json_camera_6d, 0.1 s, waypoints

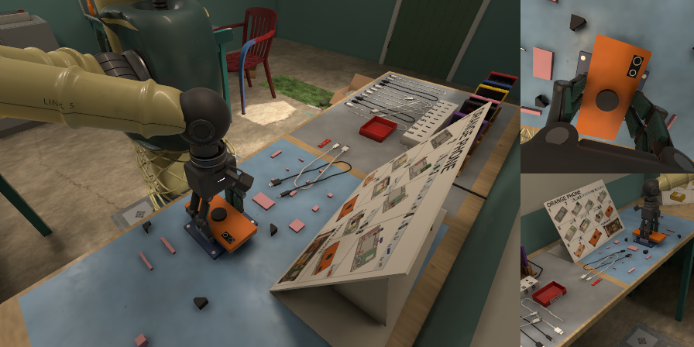R -88 86 554, 0 75 66, -71 47 -52, 73. Base. Camera 480, -1 -74 -67
{"arm": {"position": [-0.088, 0.086, 0.554], "rotation": [0.700, 0.473, -0.536, -0.715, 0.467, -0.521], "gripper": 0.073}, "base": [0.000, 0.000, 0.000]}

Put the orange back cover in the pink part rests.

{"arm": {"position": [-0.088, 0.080, 0.548], "rotation": [0.700, 0.472, -0.536, -0.714, 0.469, -0.520], "gripper": 0.065}, "base": [0.000, 0.000, 0.000]}
